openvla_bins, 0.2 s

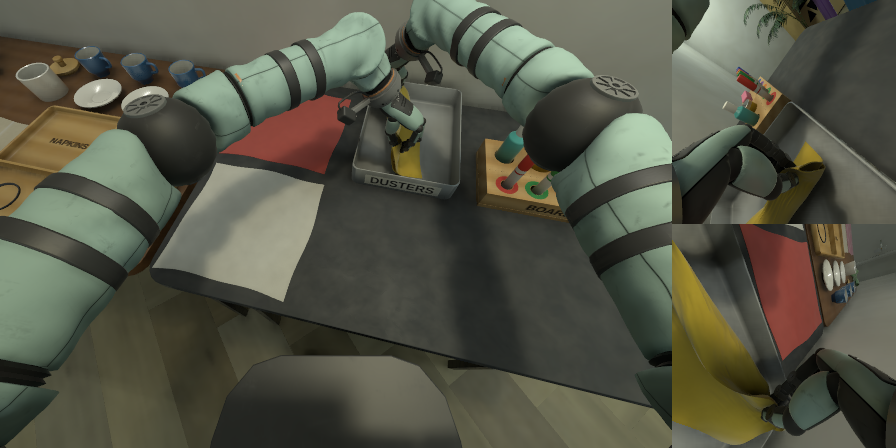R 125 -319 623, 32 5 95, -94 -8 32, 1, tips 14 21 104, 17 33 102, 4 36 104. L 127 -156 544, 3 38 92, -97 -20 11, 0, tips 12 -34 103, 17 -46 105, 4 -45 104. Base. Head 0 49. Camera 468, 0 -48 -88

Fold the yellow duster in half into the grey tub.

128 128 128 128 128 128 0 128 128 128 128 128 128 128 128 128 128 128 128 128 128 128 0 128 128 128 128 128 128 128 128 128 128 128 128 128 128
